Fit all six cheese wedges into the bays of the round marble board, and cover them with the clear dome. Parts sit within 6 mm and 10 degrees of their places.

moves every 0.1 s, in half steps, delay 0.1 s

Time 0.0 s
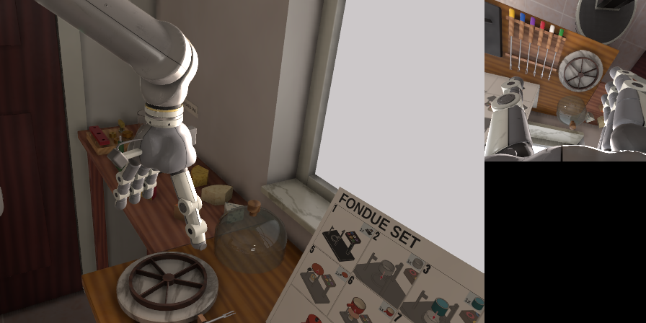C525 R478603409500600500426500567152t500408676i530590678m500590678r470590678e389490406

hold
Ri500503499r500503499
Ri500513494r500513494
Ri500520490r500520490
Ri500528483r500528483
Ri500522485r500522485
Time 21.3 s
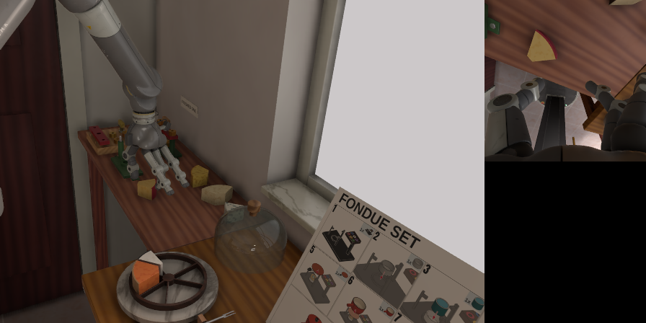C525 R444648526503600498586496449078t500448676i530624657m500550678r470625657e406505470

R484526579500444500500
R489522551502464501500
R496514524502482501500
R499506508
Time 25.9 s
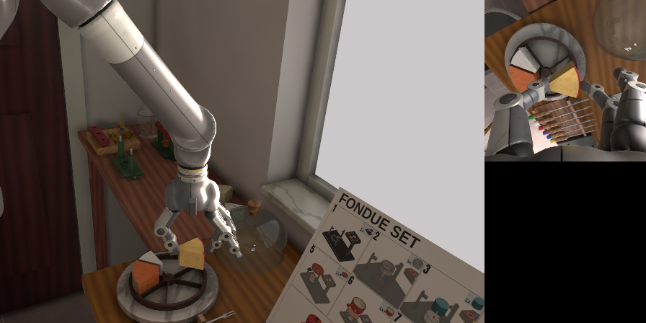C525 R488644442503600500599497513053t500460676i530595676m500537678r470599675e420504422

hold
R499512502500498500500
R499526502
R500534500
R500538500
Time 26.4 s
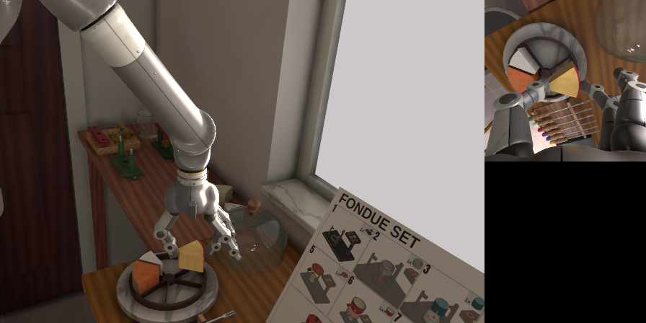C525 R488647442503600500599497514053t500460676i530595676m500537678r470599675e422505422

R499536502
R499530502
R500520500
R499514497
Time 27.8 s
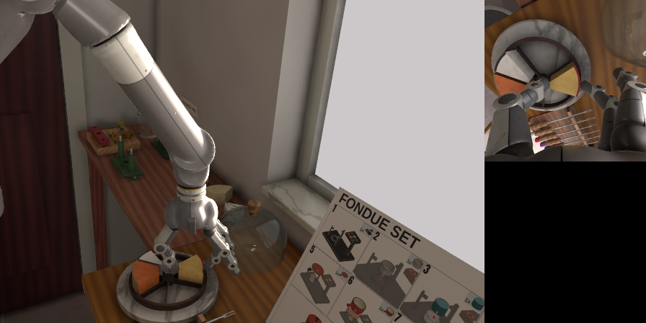C525 R488654442503600500599497514058t500458676i530594676m500540678r470599675e427509423

R482434528498478499500t500490500i500521489r500519488
R472438552496458499500m500508500r500519487
R462456574496438499500i500515489r500514490
R464478587494426498500i500511491e482486517
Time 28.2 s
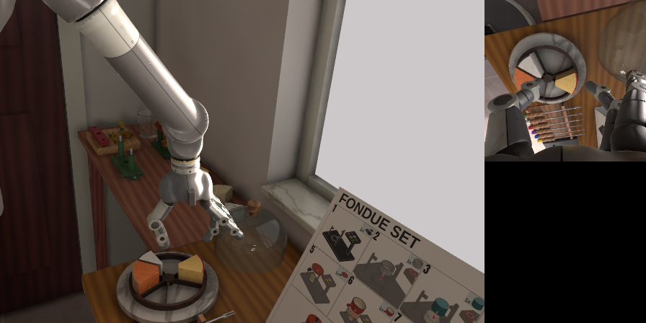C525 R483642451504600499592496538078t500448676i530614666m500550678r470617663e418502424

R469494591494422498500
R478500590495420496500i500505496r500505496
R486500586497420495500r500505496
R493500582497420495500
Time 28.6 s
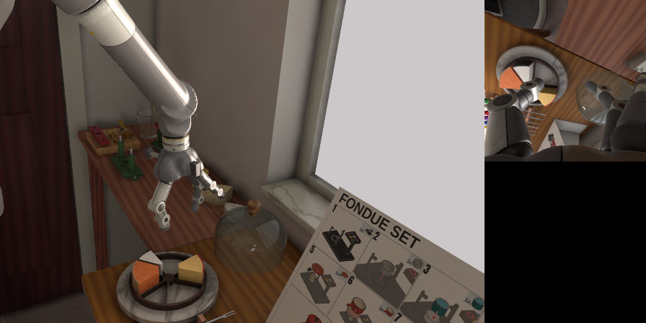C525 R477640471508600499553497585080t500447676i530624657m500551678r470622660e416500429

R503500579499420496500
R516500577500420494500
R524500573502422494500r500502498
R533500570502422494500e544536488
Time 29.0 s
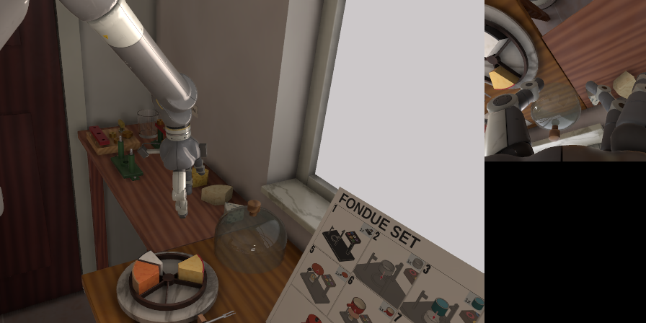C525 R479640488511599504492497600080t500447676i530625657m500551678r470623659e421504432

R543502565503420492500
R555508563504420493500r500503497
R562516561506420496500
R568528555506424496500
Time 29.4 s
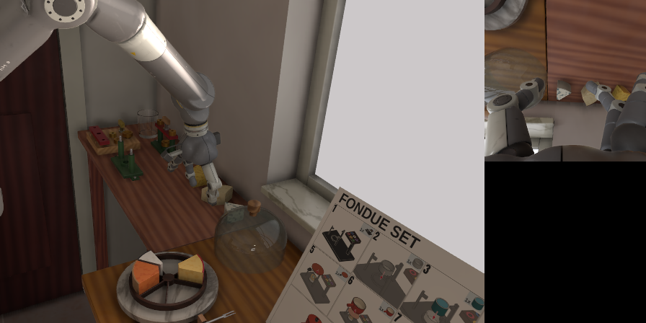C525 R489641504510599513435497576080t500447676i530625657m500551678r470623659e432514430

R573538548506428496500
R571542545508434496500
R571544541507440498500
R554534529505456497500
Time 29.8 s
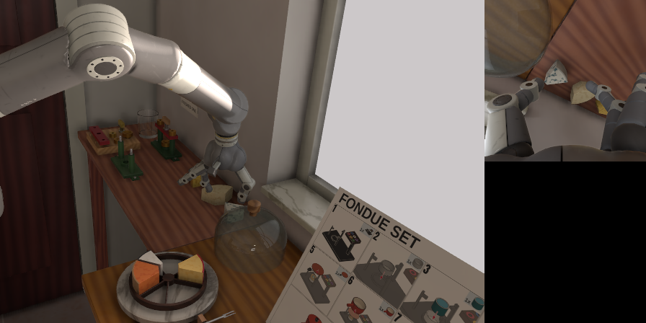C525 R505650514502598521405495532080t500447676i530625657m500551678r470623659e447535430

R531520515503476497500
R511504504501490496500
hold
hold
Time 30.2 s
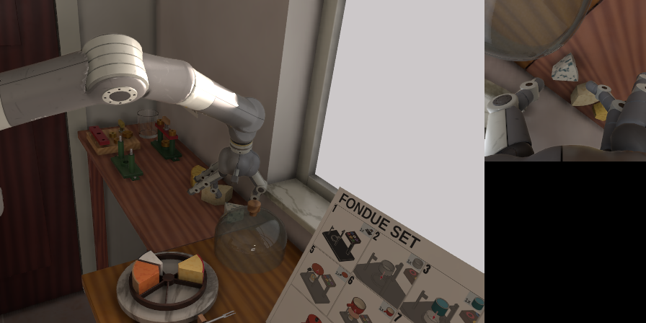C525 R511653517499597522401496515080t500447676i530625657m500551678r470623659e452546433

hold
R500500500
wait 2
R500512500t500505500m500495500r500502498
R498524499
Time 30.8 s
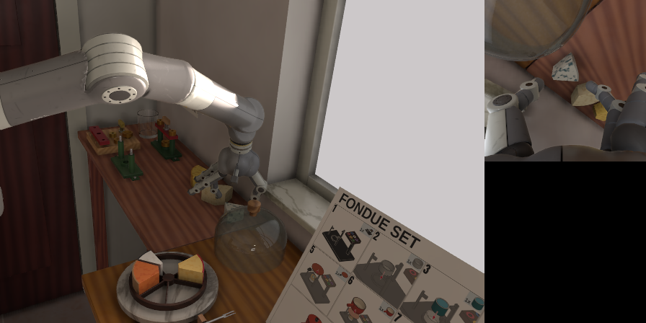C525 R511654517500597522401496515080t500447676i530625657m500551678r470623659e452546433

R498530499m500495500
R500530500t500505500m500495500
R500524500t500505500m500495500
R500516500t500505500m500495500
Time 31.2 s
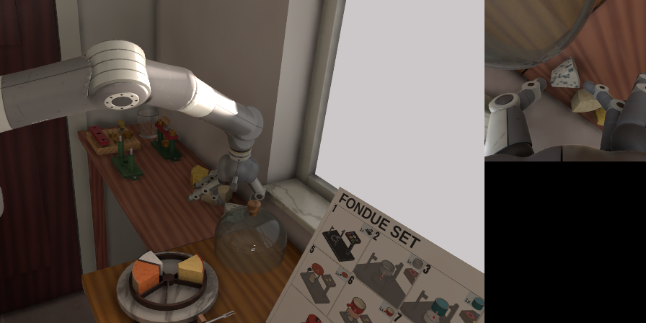C525 R511660517500597522401496515070t500452676i530625657m500545678r470621660e453549434

R500508500t500505500m500495500
Rt500505500m500495500
Rt500505500m500494500
Rt500505500m500494500
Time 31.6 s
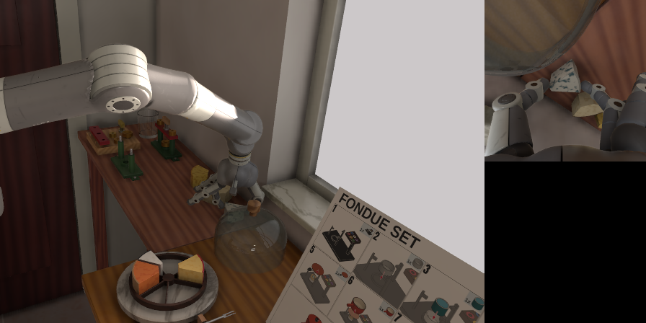C525 R511662517500597522401496515057t500458676i530625657m500539679r470621660e454551434

Rt500502499m500496499
Rt500505499i500497503m500492498r500500499
Rt500506498i500493506m500490497r500495504
Rt500507499i500493506m500490498r500492506
Ri500492506r500493505
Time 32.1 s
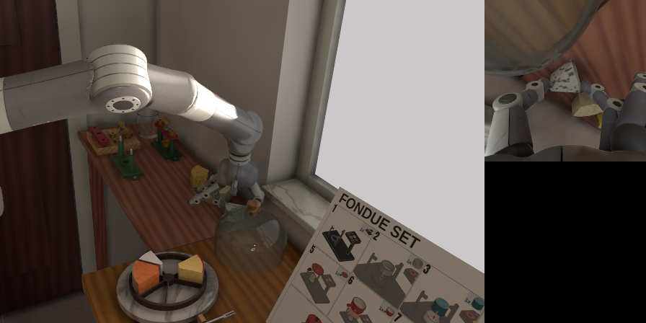C525 R511662517500597522401496515055t500459676i530620661m500537678r470616665e454551434

Ri500492506r500496503
Ri500492506r500499500
Ri500492505r500501499
R500498500i500492505
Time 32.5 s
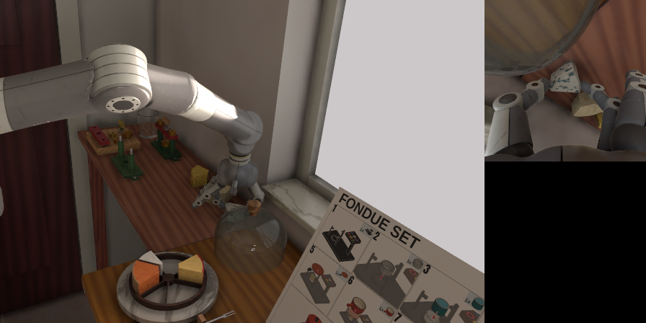C525 R511662517500597522401496515055t500459676i530611668m500537678r470606671e454551434

R498490499500502500500
R494476498500508500500i500493504
R482448492500522500500e484452480
R469426485500538500500
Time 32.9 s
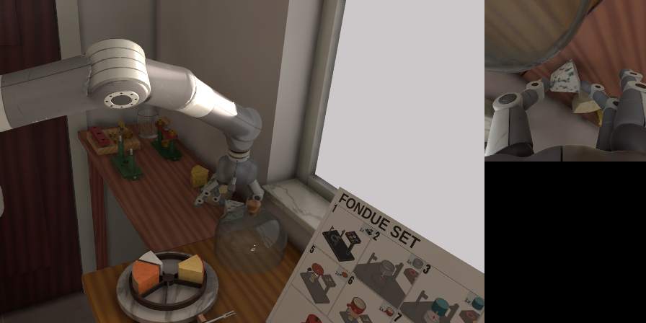C525 R510658517501597522402496520055t500459676i530603673m500537678r470603673e453548434

R456426479500552500500i500497502r500504497
R449438476500562500500
R446460473499568502500e435400516
R447482469499572502500i500500499e426406551
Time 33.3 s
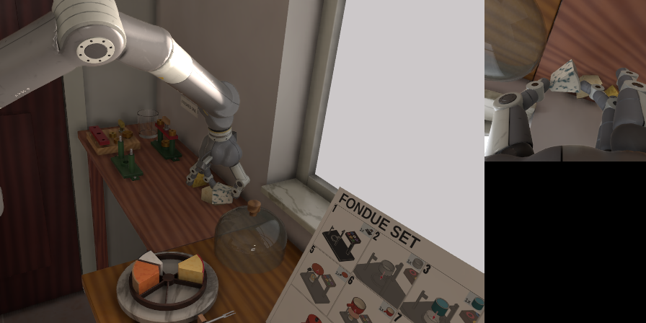C525 R500643512511597520419497559055t500459676i530599675m500537678r470602674e443528430

R449494470499576502500e419416572
R451496469499576502500e425434565
R453498465500578500500i500496501e435452554
R456500462500580500500
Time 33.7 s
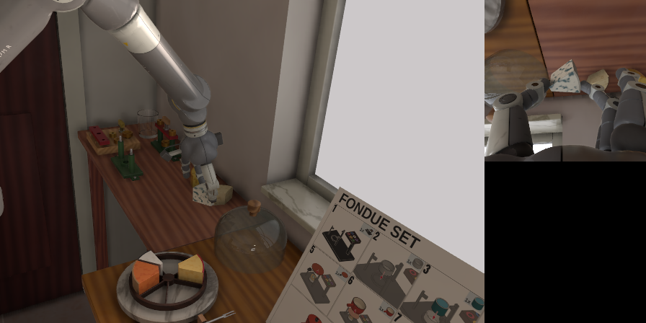C525 R489642505520597512466496594055t500459676i530599674m500537678r470601674e426510442

R456500462497580501500
R458500463497580501500
R460500461499582502500
R465500459499582502500
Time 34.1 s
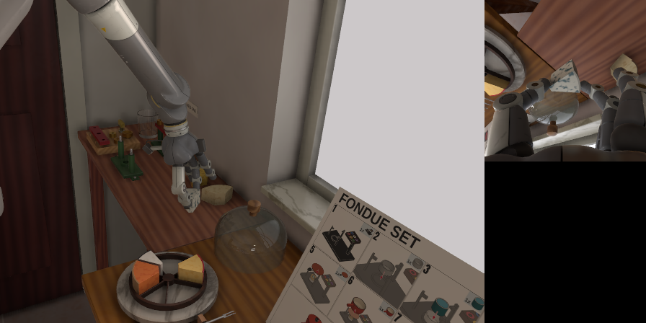C525 R480642496523597498527496596055t500459676i530595676m500537678r470601674e414503452

R470498458498580499500
R470500458497580501500
R474500458499580502500
R478500452500580500500
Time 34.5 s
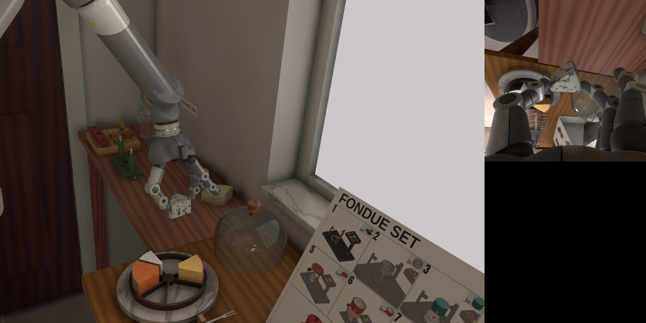C525 R473642486517597485579496561055t500459676i530595676m500537678r470601674e408501458

R481500451500580500500
R482500452499580502500
R485500451499580502500
R490500448497582501500
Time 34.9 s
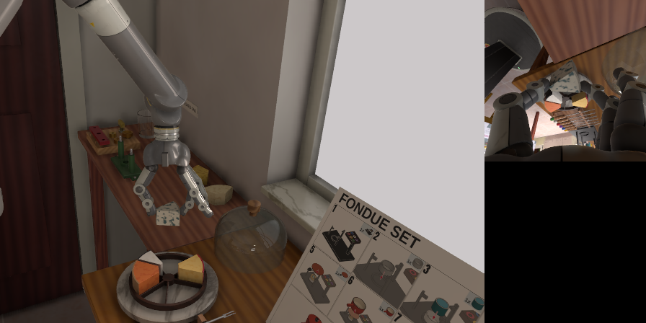C525 R468642475504598478600496502055t500459676i530595676m500537678r470601674e407501459

R491500444498580499500e515502488
R494500443500580500500e515502482
R496500442500580500500e515504482
R501500441500578500500e515504482
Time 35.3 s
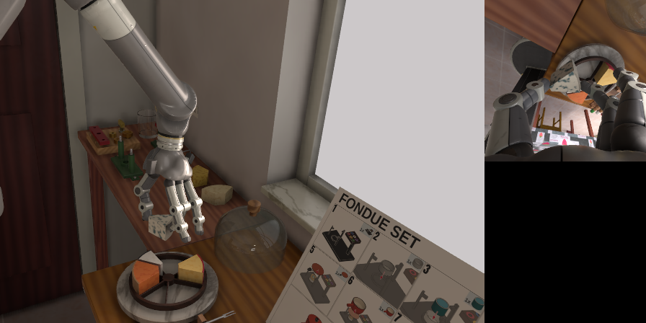C525 R466642462490597480582496442055t500459676i530595676m500537678r470601674e409501457

R503498440500580500500
R503498440500580500500
R507500437500580500500
R509500436500578500500
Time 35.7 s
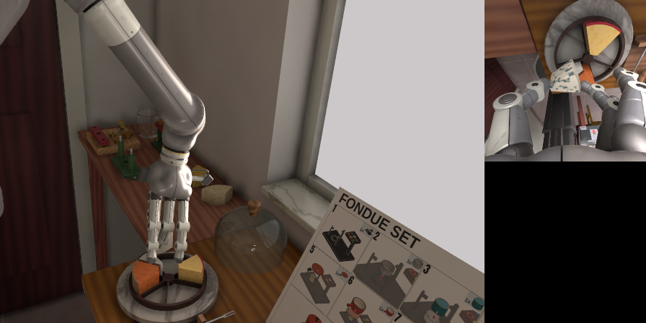C525 R467642449480597489532496405055t500459676i530595676m500537678r470601674e413502452

R512498434500578500500
R514498433500580500500
R514502435500576500500
R515508442500566500500
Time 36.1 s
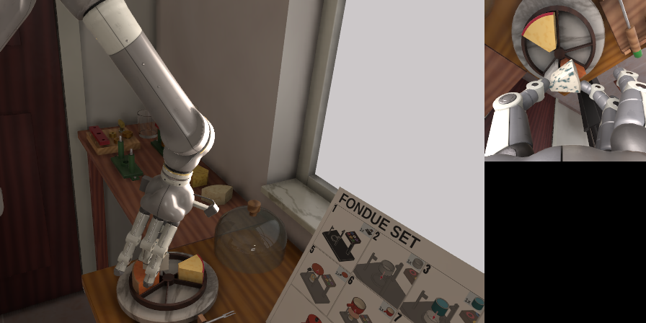C525 R469642435478597503470496405055t500459676i530595676m500537678r470601674e417503447

R513508456500550500500
R506508475498528499500
R501506490498512499500
R501502498
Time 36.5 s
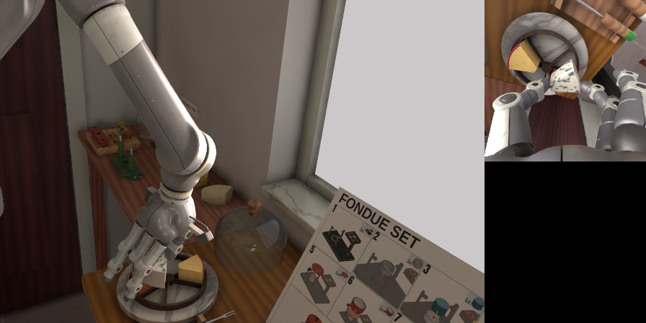C525 R472644427479597510441496419055t500459676i530595676m500537678r470601674e421505444

hold
R500498500501500498500
hold
R500498500500500500500
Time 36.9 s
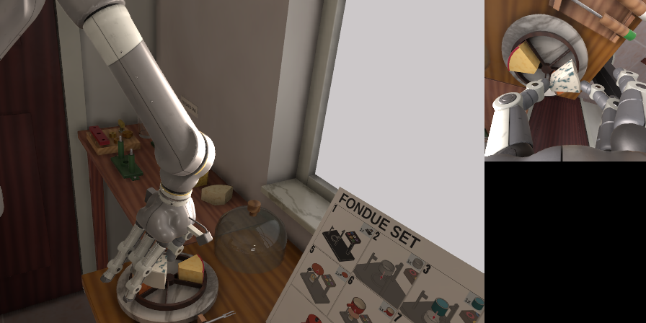C525 R472644426480597510440496420055t500459676i530595676m500537678r470601674e421506443

hold
hold
hold
R498514499
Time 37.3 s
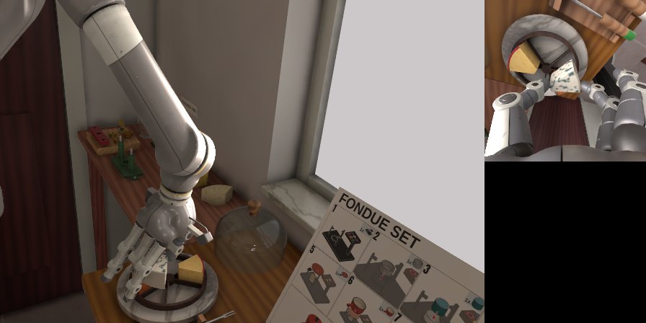C525 R472644426480597510440496420055t500459676i530595676m500537678r470601674e421506443

R498528499
R501536498e521516494
R501536498
R499534497
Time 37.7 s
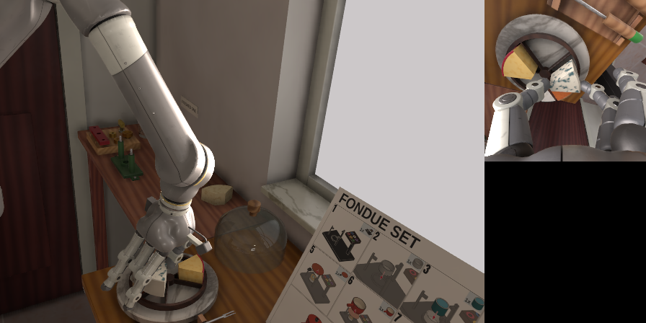C525 R472650426480597510440496420055t500459676i530595676m500537678r470601674e424508443

R498530499500498500500
R499522502
R500514500
R500506500
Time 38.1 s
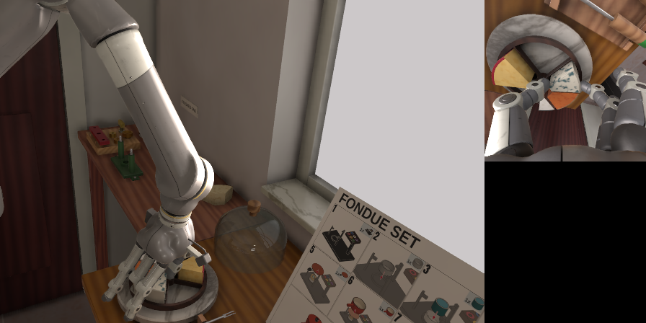C525 R471656426479597510441496419055t500459676i530595676m500537678r470601674e428512443

hold
hold
Rt500505499m500493499r500505497
R500498500t500502500m500498500r500502499
Rt500499500m500501500r500501500
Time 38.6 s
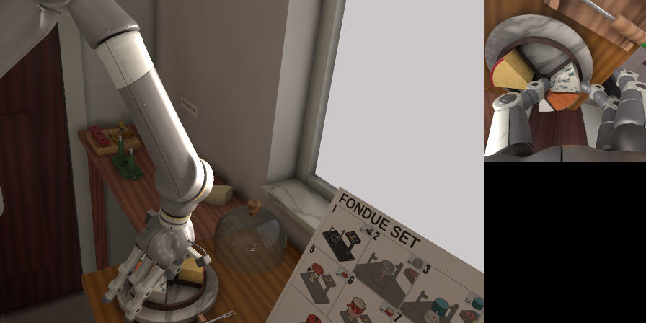C525 R472657426480597510441496419055t500459676i530595676m500538678r470602674e429512443

R500496500t500498500m500502500r500499500
R500488500t500496500m500503500
R500480500t500495500m500504500
R498466506500494500500t500490500i500513493m500510500r500512493
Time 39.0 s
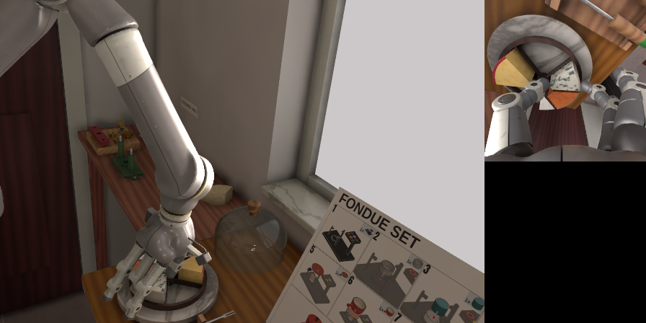C525 R472655426480597510441496419060t500457676i530595676m500540678r470601674e428511443

R494458517500484500500t500492500i500520489r500516489
R492470537498464499500r500517487
R490488556499444497500i500517489r500510492
R488498572499430497500i500511492r500508494
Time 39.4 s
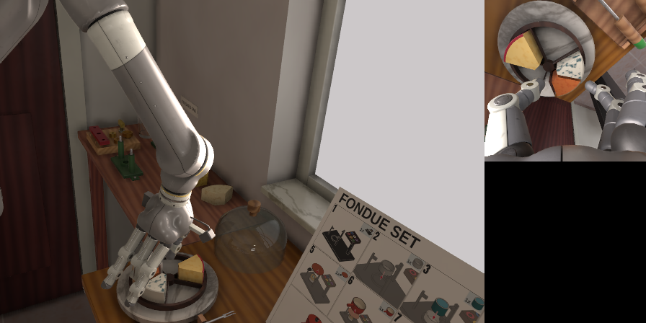C525 R470648432479598505459496409077t500449676i530614666m500549678r470613667e422507445

R487500576499422497500i500508493r500505496
R488500580501420498500i500503497r500505496
R488500578501422498500i500504496r500506495
R488500578501420496500i500505496r500505495
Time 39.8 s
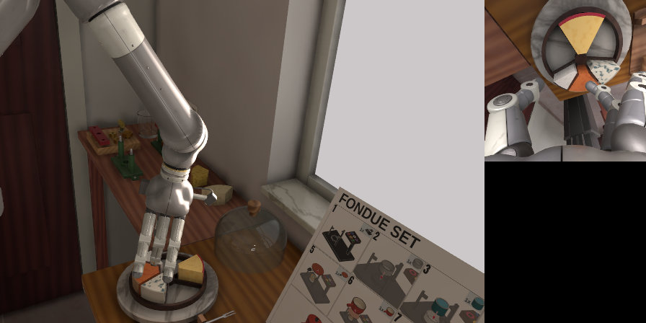C525 R468648449482598493517496402078t500448676i530620661m500550678r470620661e417505452

R490500579501420496500e479492518
R491498577503422497500r500503497
R493498576503422497500r500503497
R493500576503422499500r500503497
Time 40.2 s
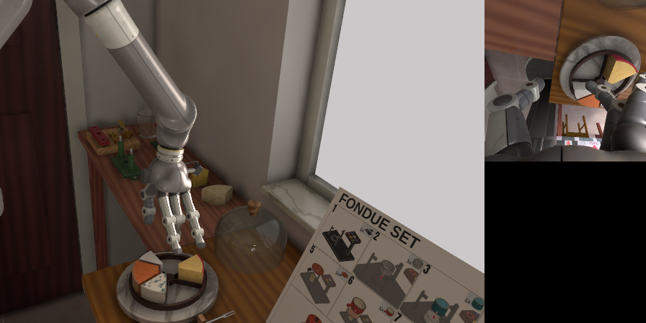C525 R466648466491599486572496431078t500448676i530625657m500550678r470620661e412503457

R495502577503420499500r500503497
R496502575504420499500r500503497
R498500575504422499500r500503497
R500498574504422499500
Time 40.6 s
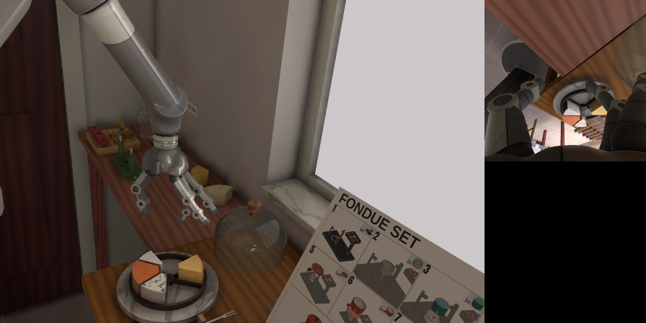C525 R465648483501599486599497486078t500448676i530625657m500550678r470619662e410503461

R502500575504422501500r500506494
R502500575504422501500
R504500575506420502500
R505500573506420502500
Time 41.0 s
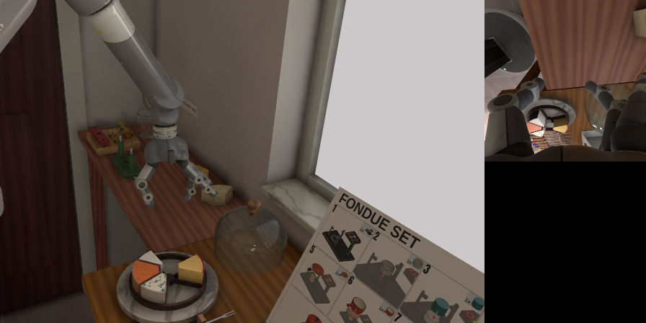C525 R466648500508599491588497547078t500448676i530625657m500550678r470618662e411505463

R507500572504422501500
R509500573503422503500
R509500573503420503500
R511500573501420503500e541532497
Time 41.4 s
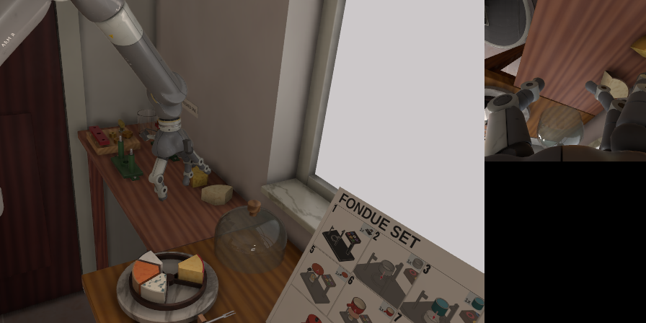C525 R467648517509600499545497589078t500448676i530625657m500550678r470619662e416509463

R513500574501420503500e544538500
R515500575501422504500
R515500575501422504500
R517500575501420504500
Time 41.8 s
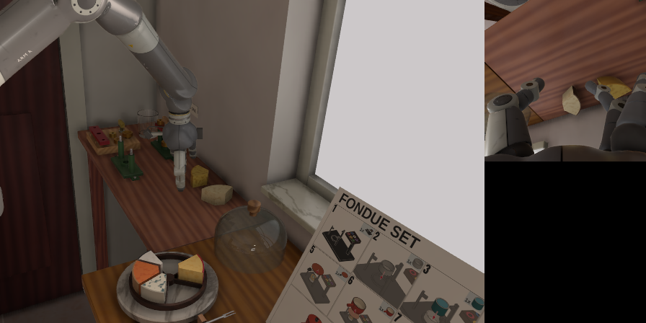C525 R470648534505600503484497599078t500448676i530625657m500550678r470619662e425517464

R517500575501420503500
R519500574499420502500
R519500574499420502500
R521504575499422502500
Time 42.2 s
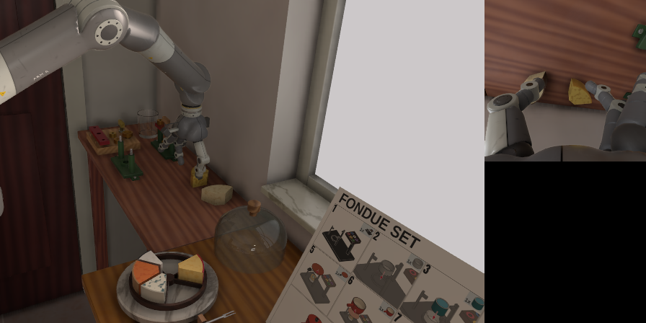C525 R474648551499600504429497571078t500448676i530625657m500550678r470619662e433530470

R522508573497424501500e510584552
R520518566498430499500e505586554
R517526554498440499500
R513520536500460500500
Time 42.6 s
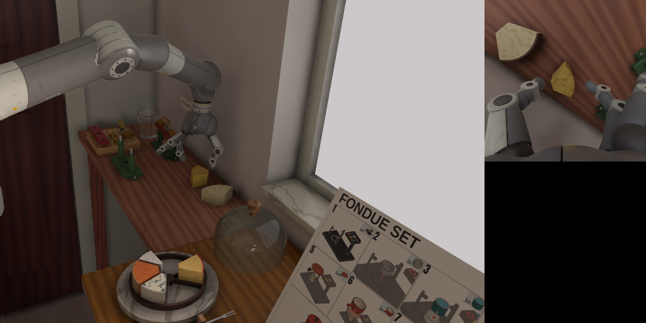C525 R478651566496600501402496522078t500448676i530625657m500550678r470619662e436549482

R508512520501480498500
R504504508
R499502502501498498500
hold
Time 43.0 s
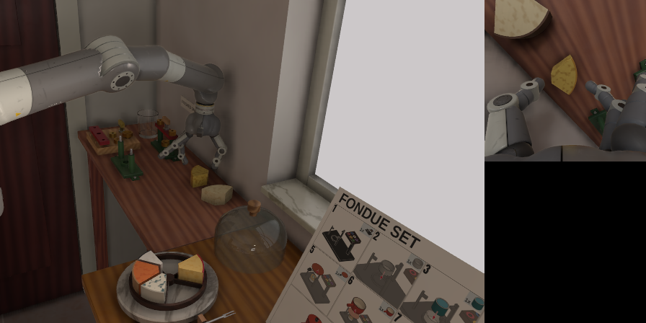C525 R480653570496600500400496507078t500448676i530625657m500550678r470619662e434558488

hold
hold
hold
R503512499t500505500m500495500
R503526499502500501500
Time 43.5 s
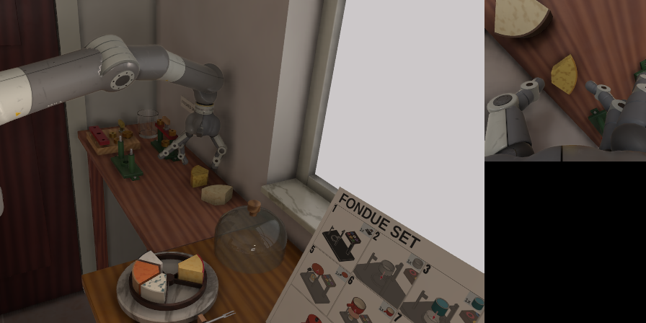C525 R480653570497600500400497507078t500448676i530625657m500550678r470619662e434557488

R503530499t500505500
R501528498t500505500m500495500
R498522499t500505500m500495500
R500516500t500505500m500495500
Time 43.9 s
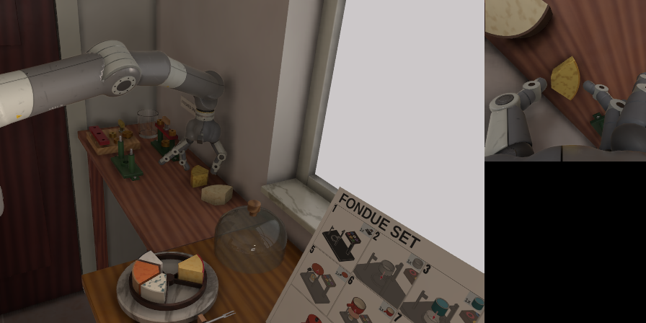C525 R480659570496600501400496507068t500453676i530625657m500545679r470619662e435561488

R500508500t500505500m500494500
R500502500t500505500m500494500
Rt500505500m500494500
Rt500505500m500499500
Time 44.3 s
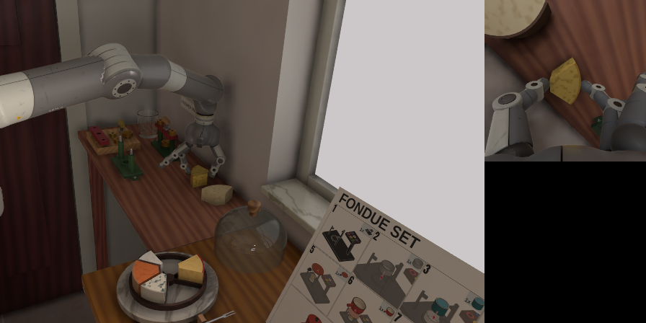C525 R480661570496600501400496507056t500458676i530625657m500538679r470619662e435562488

Rt500502499i500499501m500496498
Rt500505499i500496504m500491498r500502498
Ri500493506m500488497r500497502
Rt500506499i500492507r500494504
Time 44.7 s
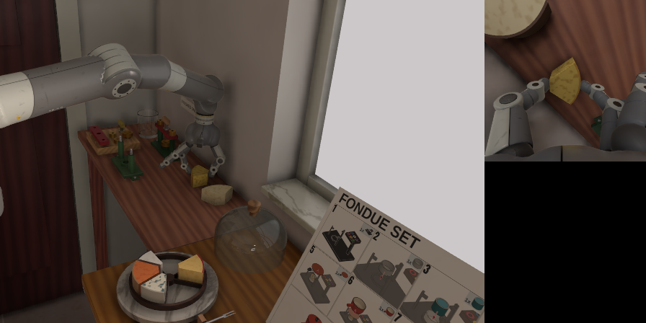C525 R480662570496600501400496507053t500460676i530623659m500537678r470618663e435562488

Ri500492506m500490498r500495504
R500498500i500492506r500498502
R499490497i500492506
R498478493500504500500i500492505r500499500
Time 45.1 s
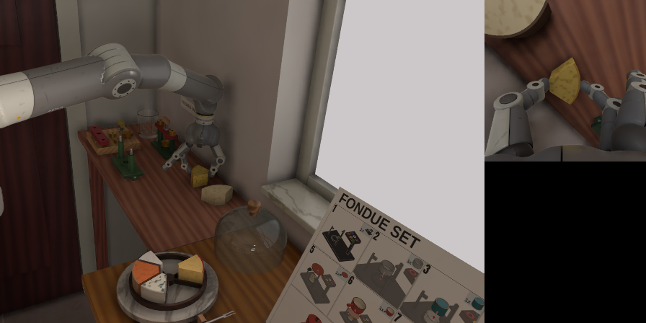C525 R480661570496600501400496507053t500460676i530613667m500536678r470609669e435562488

R496450475500520500500
R490426454500536500500r500497502
R486420430500554500500i500495503r500494504
R481432411499568502500i500494503e500394418
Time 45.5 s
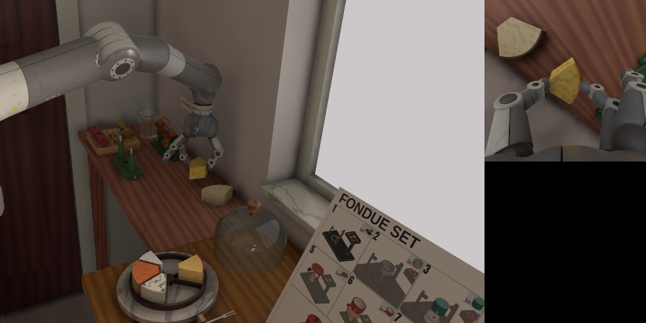C525 R478649563497600502404497527053t500460676i530606671m500536678r470607670e436549482

R483458401499576502500i500494503r500498501
R484482397499580502500
R484494397499580502500i500496502r500500499
R486498398499580502500i500496502r500498501
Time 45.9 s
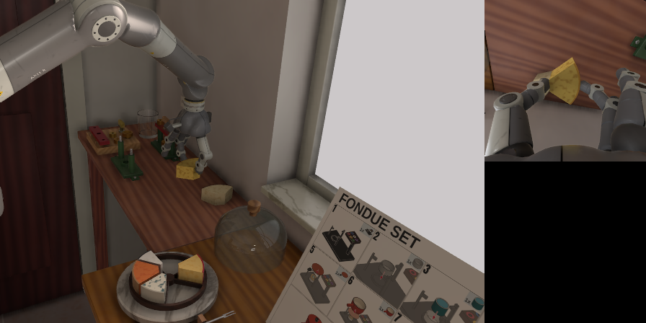C525 R475642541499600503436496576053t500460676i530599674m500536678r470604673e434527464

R490498398499580502500r500497502
R492498398497580501500r500495502
R494498399497580503500i500498500r500497501
R496500399499580502500
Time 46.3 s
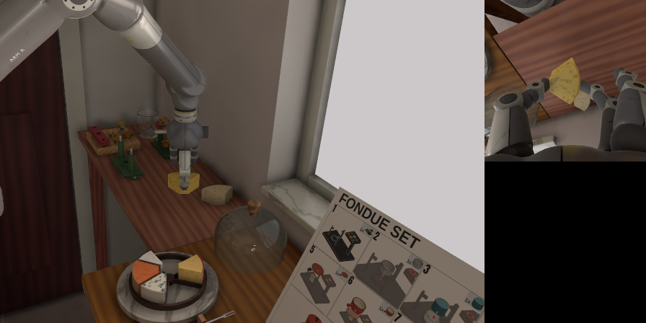C525 R472642518500600504493496600053t500460676i530596676m500536678r470599675e427514453

R501500397499580502500r500497501
R500498399499580502500
R504498400500580500500e472472470
R506498401498578499500e476476471
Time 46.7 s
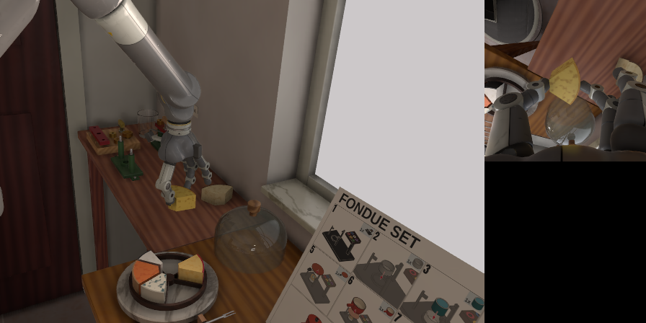C525 R473642495502600504553496585053t500460676i530594676m500536678r470596676e420505445

R509498398497578501500e479480476
R511500400499580502500
R512500401499580502500
R515498399498580499500
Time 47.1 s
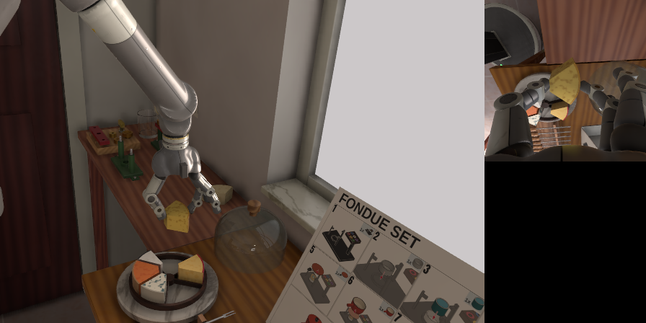C525 R475642472503600502593497537053t500460676i530594676m500536678r470596676e415500439

R519498401498578499500
R519500401500578500500
R523500400500580500500
R525500401498578499500
